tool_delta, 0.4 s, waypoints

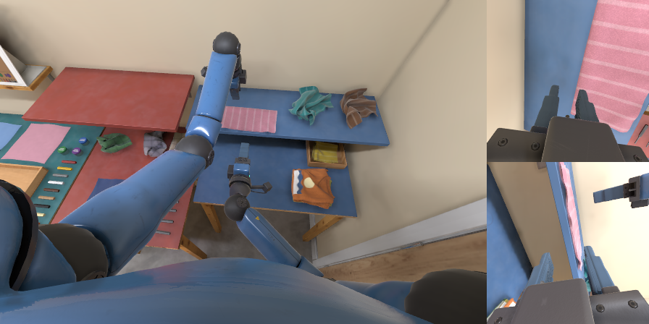R 5 614 412, 10 17 98, 3 -99 17, 48. L -28 547 645, 9 96 28, -12 29 -95, 28. Base. Camera 1754, 0 86 52, 100 0 0

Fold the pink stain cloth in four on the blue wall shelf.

R529489497494502498500 L504515527470500499500 B500500500
